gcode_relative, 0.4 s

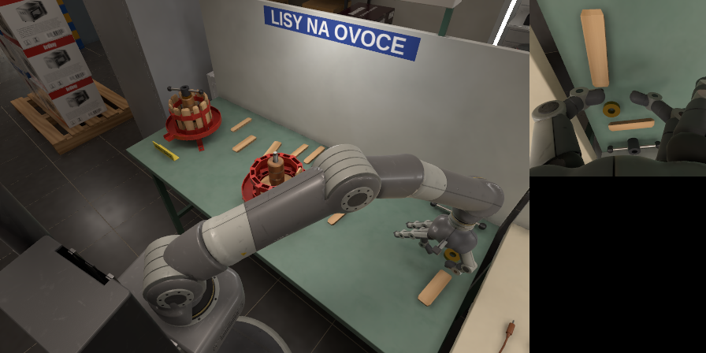R 553 -503 61, -1 1 -100, 40 92 0, 39, tips 0 -32 158, 30 125 157, 0 30 161, -30 123 158. Base. Camera -100 -361 926, 59 41 -70, 51 -86 -7

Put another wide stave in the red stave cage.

G91 G1 X-2.4 Y-30.8 Z-10.2 A-0.1 B0.0 C3.8 S38.7
